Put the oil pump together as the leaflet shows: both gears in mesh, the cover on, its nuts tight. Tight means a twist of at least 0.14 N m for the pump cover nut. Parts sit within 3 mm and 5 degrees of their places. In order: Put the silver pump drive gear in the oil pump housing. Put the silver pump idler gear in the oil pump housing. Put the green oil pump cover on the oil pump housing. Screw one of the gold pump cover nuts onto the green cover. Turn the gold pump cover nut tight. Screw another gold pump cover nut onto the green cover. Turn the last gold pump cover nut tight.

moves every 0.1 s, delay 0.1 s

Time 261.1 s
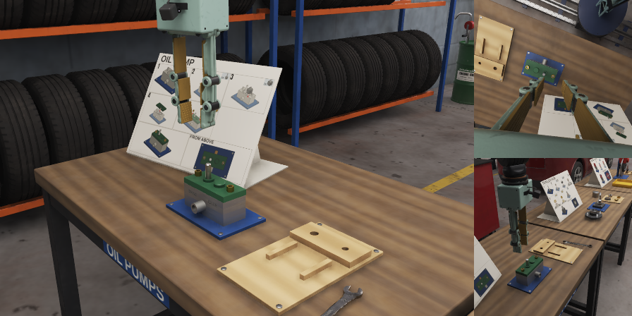C521 R477566491500600500421500562051e402394465

done
